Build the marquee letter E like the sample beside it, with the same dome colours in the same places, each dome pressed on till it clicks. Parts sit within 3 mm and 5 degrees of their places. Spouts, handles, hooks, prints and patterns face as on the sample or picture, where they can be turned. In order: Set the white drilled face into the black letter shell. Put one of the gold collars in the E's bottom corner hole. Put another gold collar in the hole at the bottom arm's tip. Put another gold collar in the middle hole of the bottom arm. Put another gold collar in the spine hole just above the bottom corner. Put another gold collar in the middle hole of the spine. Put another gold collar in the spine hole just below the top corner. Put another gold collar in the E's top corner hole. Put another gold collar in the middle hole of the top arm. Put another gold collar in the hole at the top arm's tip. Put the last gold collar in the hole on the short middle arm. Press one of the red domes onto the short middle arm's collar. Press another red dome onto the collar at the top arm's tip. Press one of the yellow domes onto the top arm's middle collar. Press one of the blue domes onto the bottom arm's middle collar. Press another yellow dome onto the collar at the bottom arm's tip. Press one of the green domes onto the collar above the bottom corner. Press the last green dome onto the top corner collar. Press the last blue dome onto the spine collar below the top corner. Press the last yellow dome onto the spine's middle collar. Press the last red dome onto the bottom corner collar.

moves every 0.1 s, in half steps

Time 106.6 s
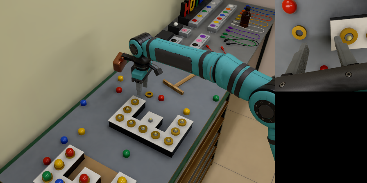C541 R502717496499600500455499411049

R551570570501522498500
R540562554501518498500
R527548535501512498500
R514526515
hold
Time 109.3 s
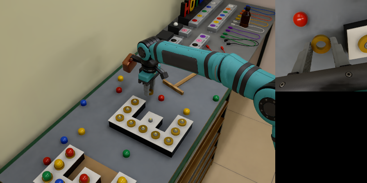C541 R509719495500600500446500416035

R500458371
R500472368
R500482368
R500492368
R501506384
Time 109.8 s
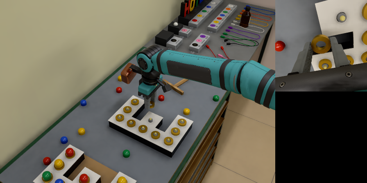C541 R509714466500600501446500416035

R501520414
R501524451
hold
R500504493
R501496498
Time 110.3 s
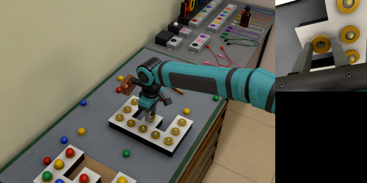C541 R509717454500600500445500416035

hold
hold
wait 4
R502506501500498500500
R502514501
R500520500
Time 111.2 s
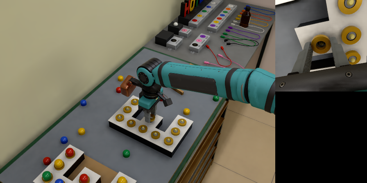C541 R509719455500600500446500416035

R501518498
R501512498
R501508498
R501504498
hold
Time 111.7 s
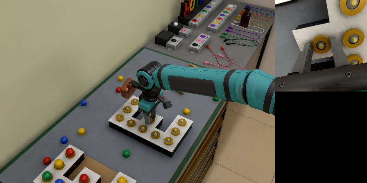C541 R509722455500600500446500416035

hold
hold
R501498498500500500510
R501498498500500500509
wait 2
R501492498
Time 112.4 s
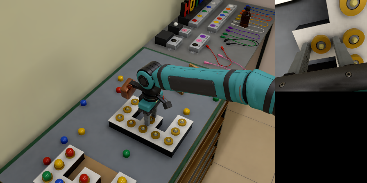C541 R509722455500600500446500416044

R503470502
R506446512
R515436541
R524444572
R532476598
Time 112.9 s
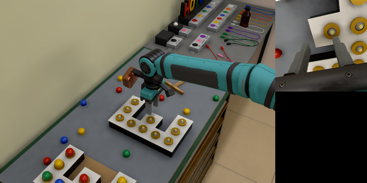C541 R512712463500600500446500416044

R537508612500500500497
R538534610
R538544610
R536548606
R535546600
